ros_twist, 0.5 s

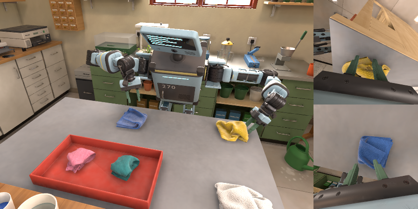R 442 -198 950, 0 17 -98, 35 -92 -16, 44. L 377 449 819, 11 -48 -87, 97 24 -1, 39. Base. Camera 1348 125 1476, -85 -18 -50, -22 98 2

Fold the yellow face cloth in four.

right_twist: {linear: {x: 0.000, y: 0.000, z: 0.000}, angular: {x: 0.00, y: 0.00, z: 0.00}}
right_gripper: {position: 0.044}
left_twist: {linear: {x: 0.006, y: -0.014, z: -0.012}, angular: {x: -0.01, y: -0.01, z: -0.01}}
left_gripper: {position: 0.032}
cmd_vel: {linear: {x: 0.000, y: 0.000}, angular: {z: 0.000}}
